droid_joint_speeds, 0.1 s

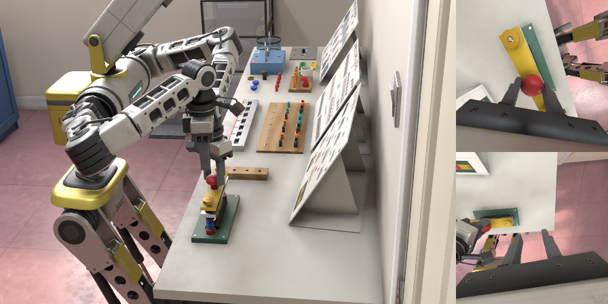R joints 116 65 -90 111 -70 108 39, 369 -290 290, 0 0 -100, 17 -98 0, 39. L joints 107 -5 -105 93 -74 73 148, 340 -100 134, 1 0 -100, -81 58 -1, 43. Torso joints 385. Base. Camera 709 -1606 986, -19 87 -45, 98 19 -5

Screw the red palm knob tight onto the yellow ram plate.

[0.00, 0.00, 0.00, 0.00, 0.00, 0.00, 0.00, 0.64, -0.03, 0.01, 0.03, 0.00, -0.03, 0.03, -0.34, 0.67, 0.000, 0.000, 0.000, 0.00]
